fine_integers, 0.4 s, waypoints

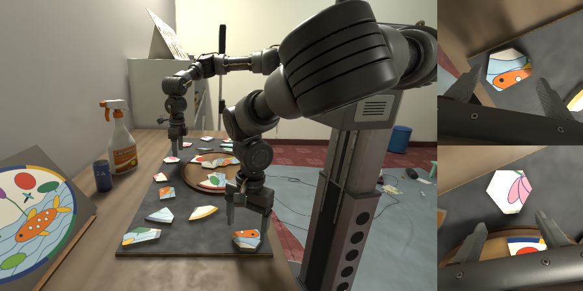R 546 -300 73, 0 1 -100, -36 -93 0, 73. L 408 229 56, 0 0 -100, 67 -75 0, 84. Camera 596 669 449, -23 -91 -34, -97 23 2
54600,-30043,7280,-30831,5725,68,7338,40803,22875,5635,-29318,-11192,35,8373

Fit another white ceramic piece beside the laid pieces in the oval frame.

57854,-32193,6416,-27915,14365,-11,7338,40818,22896,5624,-29319,-11193,41,8373
